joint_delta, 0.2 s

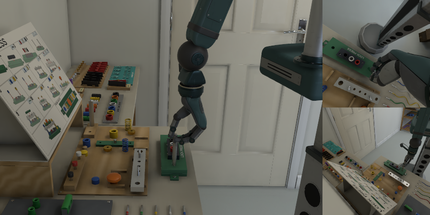R joints -89 45 114 21 -156, 93 451 107, 26 54 -80, -34 -73 -60, 6, tips 14 33 124, 24 58 125, 6 51 124. Torso joints 770. Base. Camera -768 759 558, 89 -27 -37, -28 -96 3

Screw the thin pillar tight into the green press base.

R489511472512771494t502515495i497491496m500497498 B500500500
